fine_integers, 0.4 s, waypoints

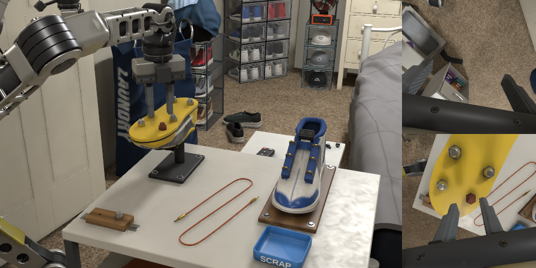R 469 -151 223, 0 0 -100, 100 9 0, 34. L 294 370 259, 0 0 -100, 0 100 0, 110. Base. Camera 283 -1210 633, 24 88 -40, 97 -26 -1
46931,-15064,22336,21182,23172,-53,3378,29377,36956,25877,-11,31402,16,11000,0,0,0

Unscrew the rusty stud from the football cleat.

47141,-15346,19057,23408,20941,-40,3378,29281,37050,25895,-8,31400,9,11000,-7,3,0
